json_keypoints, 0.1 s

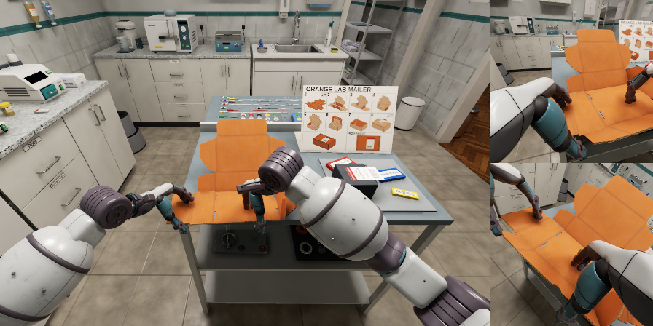R 657 -31 886, -21 -1 -98, 93 29 -20, 102, tips 22 -3 154, 30 119 155, 5 119 155. L 676 196 879, 4 -53 -84, -100 -5 -2, 102, tips 22 3 153, 30 -120 155, 7 -119 154. Base. Head 0 38. Camera 197 0 1458, 79 0 -61, 0 -100 0
{"right": {"points": [682.3, -30.2, 1003.8, 600.4, -49.1, 898.7, 714.1, -13.3, 874.2], "thumb": [21.7, -3.2, 153.8], "index": [30.0, 119.2, 154.6], "middle": [5.5, 118.6, 155.0]}, "left": {"points": [671.0, 259.9, 980.1, 615.4, 192.5, 877.6, 737.3, 199.2, 879.8], "thumb": [21.5, 3.4, 153.5], "index": [29.5, -119.6, 154.9], "middle": [7.4, -118.6, 153.8]}, "base": [0.0, 0.0, 0.000], "head": [0.001, 0.665]}

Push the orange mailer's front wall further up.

{"right": {"points": [691.4, -29.8, 1006.7, 602.7, -49.9, 905.4, 721.5, -11.6, 875.3], "thumb": [21.5, -3.6, 153.1], "index": [29.9, 119.7, 154.8], "middle": [5.9, 131.4, 154.9]}, "left": {"points": [673.6, 259.1, 972.4, 616.5, 191.6, 870.8, 738.6, 198.3, 871.4], "thumb": [21.8, 3.0, 153.4], "middle": [5.8, -119.8, 154.5]}, "base": [0.0, -0.2, 0.000]}
